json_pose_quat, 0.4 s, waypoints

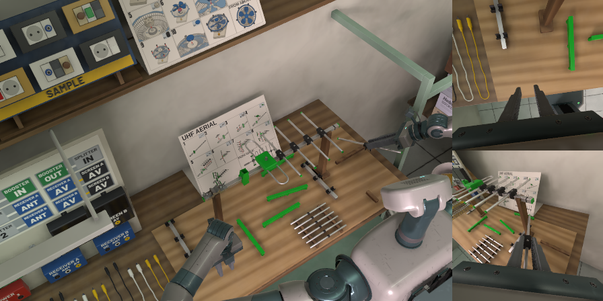R 505 -367 253, 61 49 -63, 44 -86 -25, 19. L 432 356 130, 0 0 -100, 0 -100 0, 34. Base. Camera -243 660 1666, 57 -30 -77, -53 -85 -6
{"right": {"position": [0.505, -0.367, 0.253], "rotation": [0.207, -0.888, -0.159, -0.378], "gripper": 0.019}, "left": {"position": [0.432, 0.356, 0.130], "rotation": [0.001, 1.000, -0.001, 0.002], "gripper": 0.034}, "base": [0.000, 0.000, 0.000]}

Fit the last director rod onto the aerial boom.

{"right": {"position": [0.568, -0.359, 0.323], "rotation": [0.097, -0.895, -0.046, -0.433], "gripper": 0.000}, "left": {"rotation": [0.002, 1.000, -0.001, 0.001]}, "base": [0.000, 0.000, -0.001]}
